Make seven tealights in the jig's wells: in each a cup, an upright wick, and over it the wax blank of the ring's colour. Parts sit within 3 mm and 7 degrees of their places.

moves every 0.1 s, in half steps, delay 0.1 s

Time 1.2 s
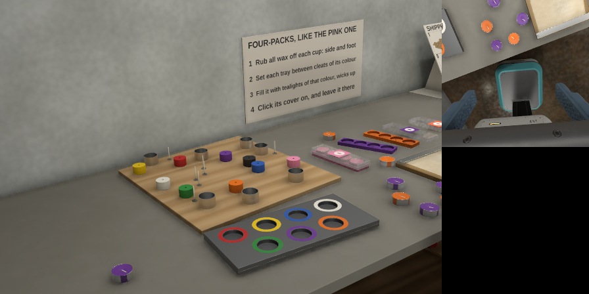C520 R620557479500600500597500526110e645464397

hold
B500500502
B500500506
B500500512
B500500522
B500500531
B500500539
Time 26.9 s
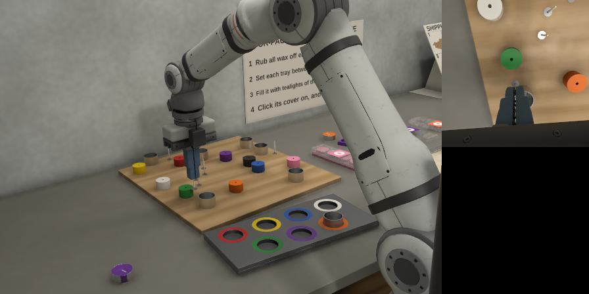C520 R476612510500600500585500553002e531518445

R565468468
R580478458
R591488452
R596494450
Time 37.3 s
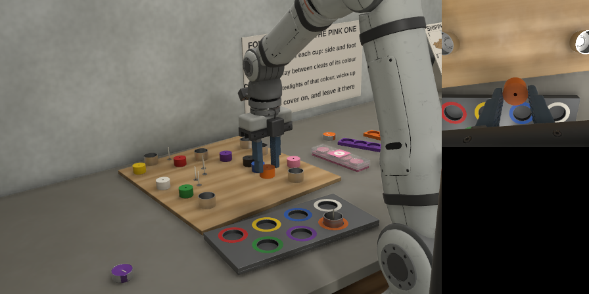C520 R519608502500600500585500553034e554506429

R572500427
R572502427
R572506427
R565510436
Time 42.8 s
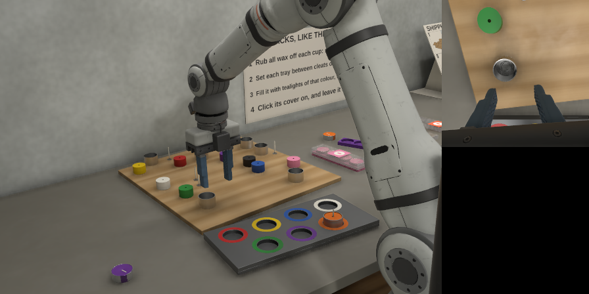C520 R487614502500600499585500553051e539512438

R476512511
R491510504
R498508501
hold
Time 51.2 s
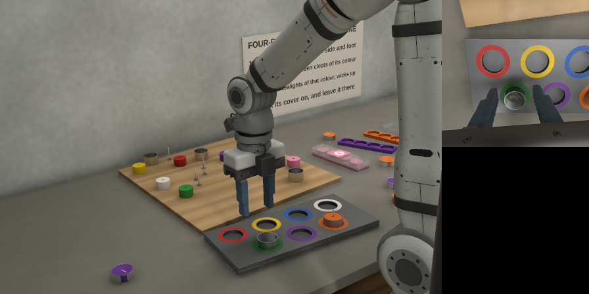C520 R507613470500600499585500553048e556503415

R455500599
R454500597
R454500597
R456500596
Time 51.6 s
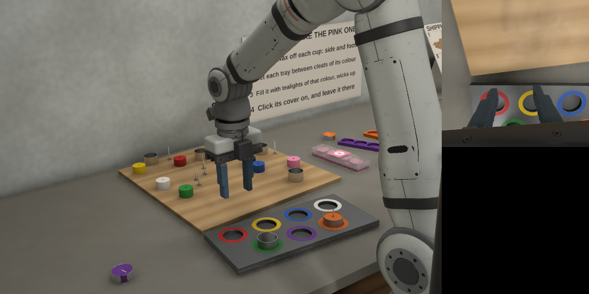C520 R497613490500600499585500553048e545508430

R456500596
R454500597
R454500597
R456504596
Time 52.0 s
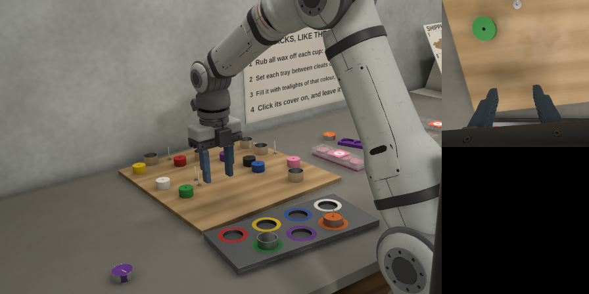C520 R489612507500600499585500553048e538513442

R458506591
R462510579
R471512563
R482514541
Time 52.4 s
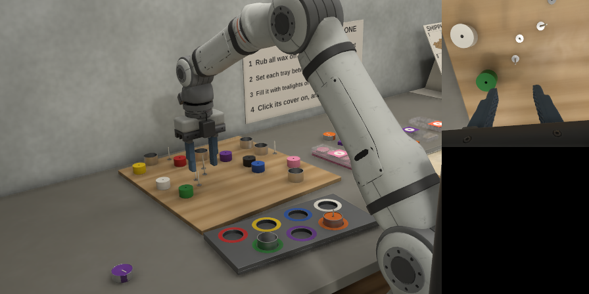C520 R480614526500600499585500553048e530524456

R490512523
R495508510
R499506503
hold
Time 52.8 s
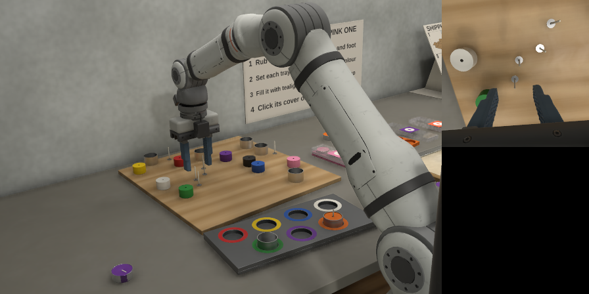C520 R477616532500600499585500553048e527529460

hold
hold
R500506500500502500465
R500512500
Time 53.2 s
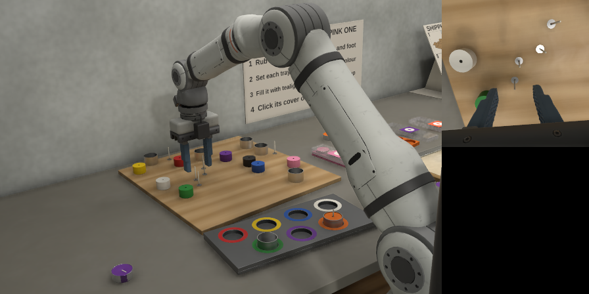C520 R477617532500600499585500553048e527530461

R499516498500500500500
R499516498
R500512500
R500508500
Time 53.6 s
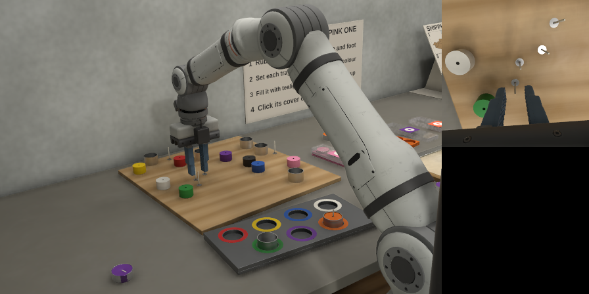C520 R477620532500600499585500553021e527530461

R500504500
hold
hold
hold
R500498500500500500497
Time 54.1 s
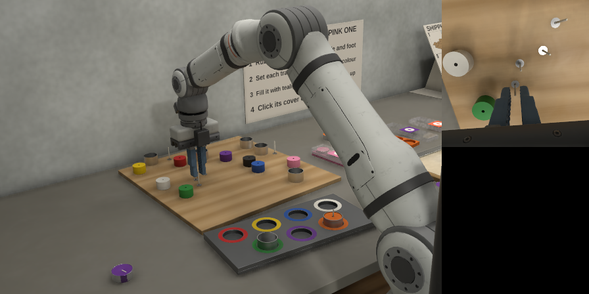C520 R477621532500600499585500553013e527531461

hold
hold
R500500500500500500497
hold
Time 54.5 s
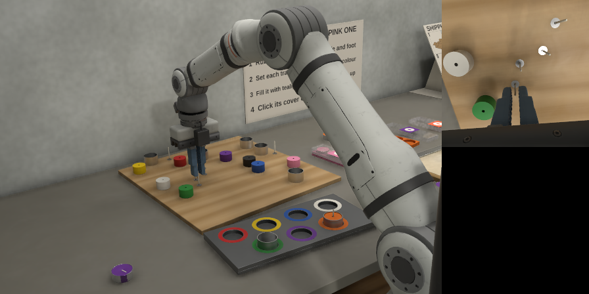C520 R477621532500600499585500553005e527531461

R500500500500500500497
R502496499
R502490499
R500480500
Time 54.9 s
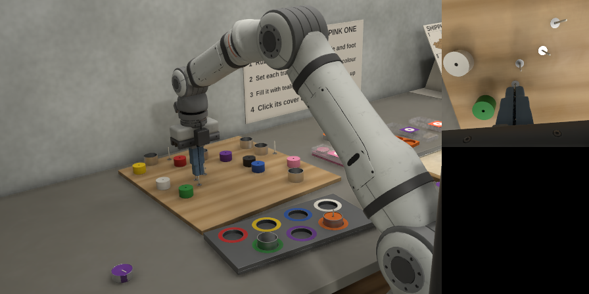C520 R477620532500600499585500553001e527530461

R500470500
R501464497500500500507
R503458492
R508458482
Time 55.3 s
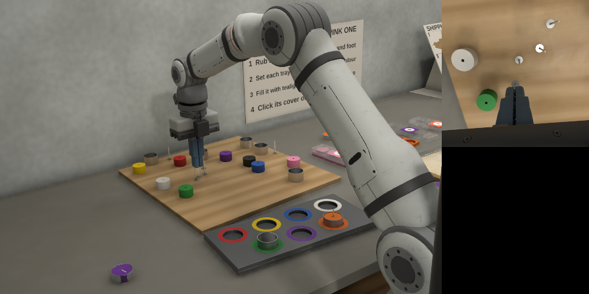C520 R477614532500600499585500553001e527529460

R516458464500500500507
R527464442
R537470424
R542482409
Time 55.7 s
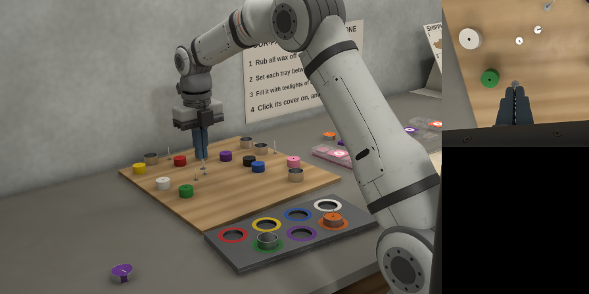C520 R481606523500600500585500553002e532522453

R545492401
R546498398
R549498399
R549498399
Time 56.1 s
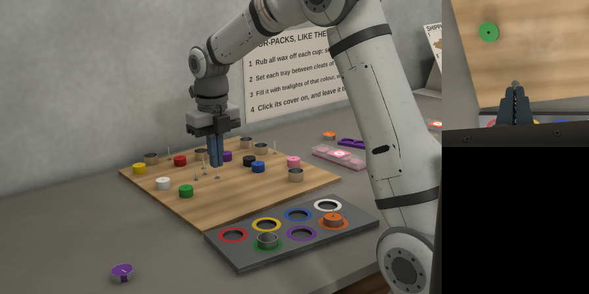C520 R491605503500600500585500553002e541511438

R546500398
R546502398
R547506400
R547510400
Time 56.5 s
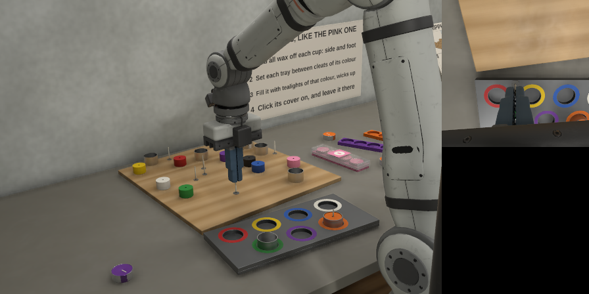C520 R502606480500600500585500553002e554503418

R545516401
R541520411
R536522426
R526524445
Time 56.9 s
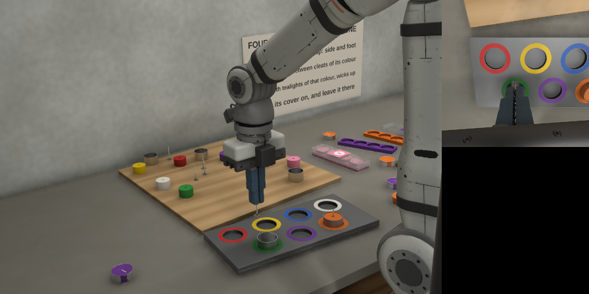C520 R510609463500600500585500553002e563501407

R517522466
R507518484
R502512495
R499508498
